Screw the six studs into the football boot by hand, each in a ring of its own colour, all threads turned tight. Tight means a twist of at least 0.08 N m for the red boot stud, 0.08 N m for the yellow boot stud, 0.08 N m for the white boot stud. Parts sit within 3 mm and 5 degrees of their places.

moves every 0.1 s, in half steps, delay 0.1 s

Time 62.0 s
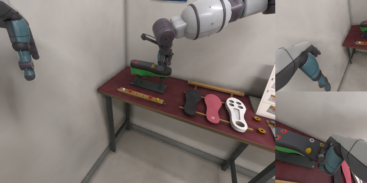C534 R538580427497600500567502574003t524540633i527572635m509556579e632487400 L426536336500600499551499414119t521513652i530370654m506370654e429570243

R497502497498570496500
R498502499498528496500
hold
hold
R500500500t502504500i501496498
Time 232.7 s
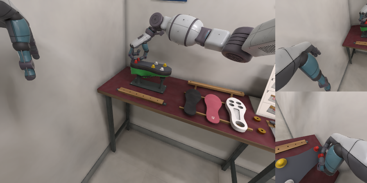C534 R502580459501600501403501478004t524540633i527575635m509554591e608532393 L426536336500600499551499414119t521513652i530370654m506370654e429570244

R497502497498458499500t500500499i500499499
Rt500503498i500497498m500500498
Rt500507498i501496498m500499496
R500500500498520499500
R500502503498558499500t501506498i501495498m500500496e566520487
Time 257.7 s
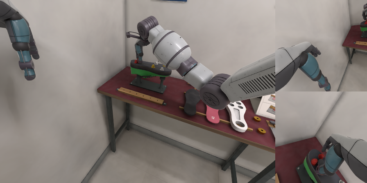C534 R504581459500600500488500599019t524530633i526586635m509554591e586571362 L426536336500600499551499414119t521513652i530370654m506370654e429570244

R500494500
R500488500
R500480500
R501462496
R502442488500494500500
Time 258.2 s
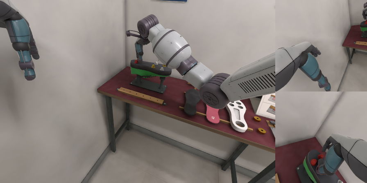C534 R504579459500600500488500599019t524531633i526586635m509555593e586571362 L426536336501600499551499414119t521513652i530370654m506370654e429570244

R505422470498476499500
R508416447498456499500
R514428425500444500500
R515448414498444499500
R513468422497454500500
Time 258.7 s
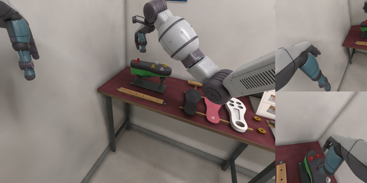C534 R506561449500600501463500593019t524531633i526586635m509555593e591568365 L426536336501600499551499414119t521513652i530370654m506370654e429570243

R509482442497468500500
R505496470
R501500490497494500500
hold
hold
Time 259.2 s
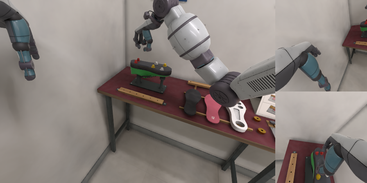C534 R508556437500600500442500581019t524531633i526586635m509555593e598570364 L426536336501600499551499414119t521513652i530370654m506370654e429570244

hold
hold
hold
hold
hold
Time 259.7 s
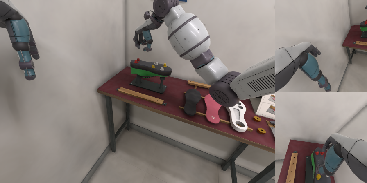C534 R508556437500600500441500581019t524531633i526586635m509555593e598570364 L426536336500600499551499414119t521513652i530370654m506370654e429570244

hold
hold
hold
hold
hold
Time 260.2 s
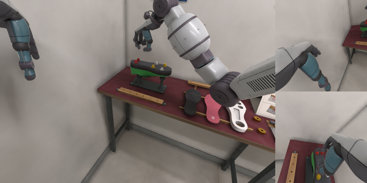C534 R508556437500600500441500581019t524531633i526586635m509555593e598570364 L426536336501600499551499414119t521513652i530370654m506370654e429570244

done
